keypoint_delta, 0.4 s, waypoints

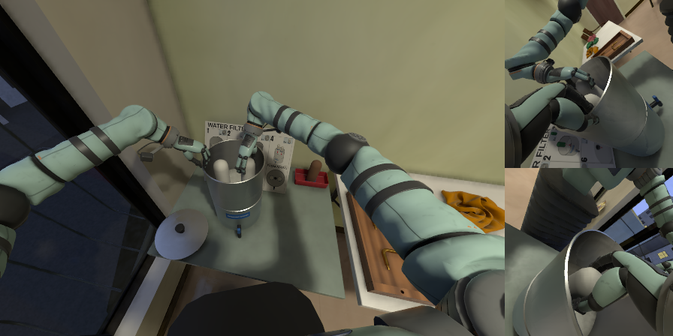R -12 431 412, 0 100 0, -53 0 -85, 50, tips 12 7 105, 18 70 105, 3 69 106. L -160 400 386, 14 99 2, -98 14 -16, 0, tips 13 -35 104, 17 -44 104, 3 -43 105. Base. Camera 727, 1 73 68, 100 -1 0

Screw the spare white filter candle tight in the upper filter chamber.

R503500501511500449487500548t505542487i500471493m501485496 L500499500t505462473i498527482m502519487 B500500500
